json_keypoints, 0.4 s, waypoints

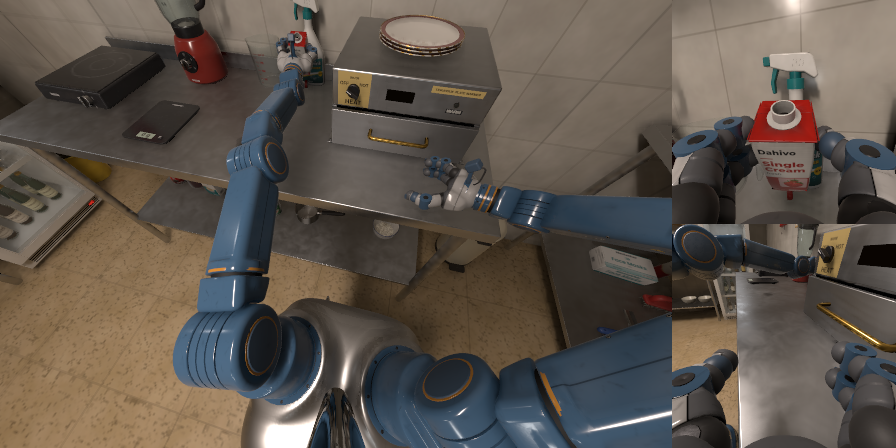R 457 -98 88, 33 92 -21, 94 -34 0, 85, tips 0 -55 116, 15 53 117, -15 53 117. L 866 354 167, 97 20 15, 21 -98 0, 48, tips 0 37 116, 15 -34 118, -16 -33 117. Camera 47 17 494, 51 13 -85, 25 -97 0
{"right": {"points": [417.1, -208.1, 112.5, 407.7, -79.8, 87.5, 506.7, -115.7, 87.7], "thumb": [0.0, -54.8, 116.1], "index": [15.4, 53.0, 117.2], "middle": [-15.2, 53.1, 117.2]}, "left": {"points": [749.7, 329.9, 149.2, 872.9, 321.1, 166.5, 858.9, 387.5, 166.8], "thumb": [0.0, 36.7, 115.8], "index": [15.1, -34.3, 117.5], "middle": [-15.9, -33.3, 116.6]}}

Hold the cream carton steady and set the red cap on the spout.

{"right": {"points": [416.8, -208.2, 112.6, 407.2, -79.8, 87.7, 506.7, -116.0, 87.9], "thumb": [0.0, -55.9, 115.9], "index": [15.4, 53.4, 117.1], "middle": [-15.2, 53.5, 117.2]}, "left": {"points": [750.5, 330.8, 131.4, 871.9, 329.2, 149.9, 861.1, 380.9, 150.4], "thumb": [0.0, 27.5, 113.3], "index": [15.0, -25.8, 115.1], "middle": [-14.8, -26.6, 114.9]}}
